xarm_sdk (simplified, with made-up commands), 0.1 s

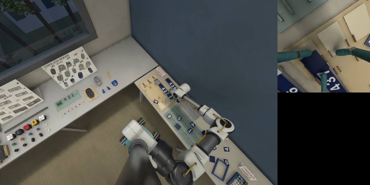R 517 69 15, -6 19 -98, -29 94 20, 65, tips 0 -39 192, 34 19 192, -34 20 191. Base. Camera 21 34 1145, 26 25 -93, 69 -72 0
arm.set_servo_cartesian([517.0, 68.8, 14.9, 168.8, 0.1, -162.7])
arm.set_gripper_position(318)
arm.move_thumb(0.0, -39.2, 191.5)
arm.move_index(33.8, 19.3, 191.9)
arm.move_middle(-33.7, 19.9, 191.5)
base.move(0.0, 0.0, 0.0)

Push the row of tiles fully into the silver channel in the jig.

arm.set_servo_cartesian([519.6, 77.8, 14.9, 168.7, 0.1, -162.7])
arm.move_thumb(0.0, -39.6, 191.5)
arm.move_index(33.7, 19.2, 192.0)
arm.move_middle(-33.9, 19.9, 191.5)
base.move(0.0, -0.1, 0.0)
